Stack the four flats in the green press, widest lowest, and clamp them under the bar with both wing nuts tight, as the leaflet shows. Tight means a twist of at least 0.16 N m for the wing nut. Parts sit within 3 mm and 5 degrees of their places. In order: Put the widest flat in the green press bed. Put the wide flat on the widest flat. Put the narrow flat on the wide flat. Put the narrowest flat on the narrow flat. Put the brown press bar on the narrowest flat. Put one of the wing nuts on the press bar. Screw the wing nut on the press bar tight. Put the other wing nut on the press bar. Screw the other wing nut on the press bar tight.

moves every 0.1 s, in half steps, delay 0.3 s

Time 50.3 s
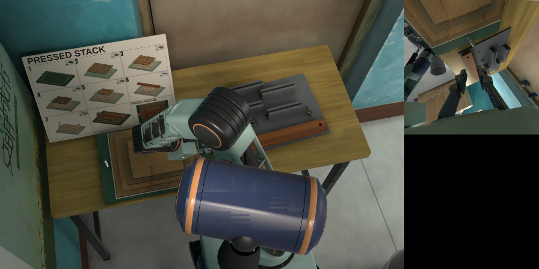C563 R508817408560574532474480594030e506694358

R619510540485498495500
R619514542487498496500
R609516541491498495500
R591514543
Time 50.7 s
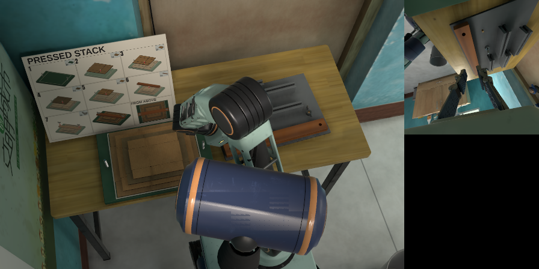C563 R531819415563574523472493596030e515692363

R568512537
R543508525502500500500
R523504514
R507502507
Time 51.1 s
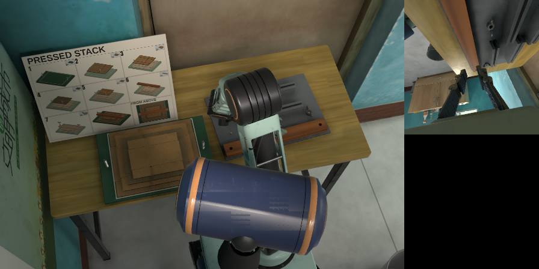C563 R556823425564575518472501596030e521693370

hold
hold
hold
hold
